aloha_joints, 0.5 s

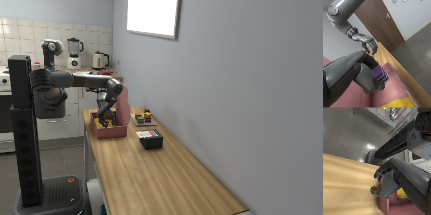R joints 48 127 -39 131 137 -87 -131, 359 -379 945, 37 -7 -93, -83 42 -36, 26, tips 17 25 123, 25 68 124, 6 68 124, -15 69 121. L joints 78 46 -70 135 70 -39 23, 345 -166 938, 1 -29 -96, -1 96 -29, 38, tips 17 -17 124, 26 -72 125, 6 -72 125, -13 -41 61. Torso joints 519. Base. Camera 138 -1598 1478, 38 87 -32, 92 -37 9
[1.363, 0.810, -1.217, 2.353, 1.218, -0.683, 0.403, 0.40, 0.017, -0.017, 0.124, 0.026, -0.072, 0.125, 0.006, -0.072, 0.125, -0.013, -0.041, 0.061, 0.832, 2.214, -0.683, 2.294, 2.399, -1.517, -2.289, 0.28, 0.017, 0.025, 0.123, 0.025, 0.068, 0.124, 0.006, 0.068, 0.124, -0.015, 0.069, 0.121, 0.519, 0.000, 0.000, 0.000]

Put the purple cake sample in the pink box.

[1.311, 0.638, -1.304, 2.257, 0.996, -0.693, 0.497, 0.24, 0.017, -0.021, 0.123, 0.026, -0.071, 0.124, 0.006, -0.070, 0.124, -0.013, -0.041, 0.062, 0.832, 2.214, -0.683, 2.294, 2.400, -1.517, -2.290, 0.27, 0.017, 0.025, 0.123, 0.026, 0.068, 0.124, 0.006, 0.068, 0.124, -0.015, 0.069, 0.121, 0.519, 0.000, 0.000, 0.000]
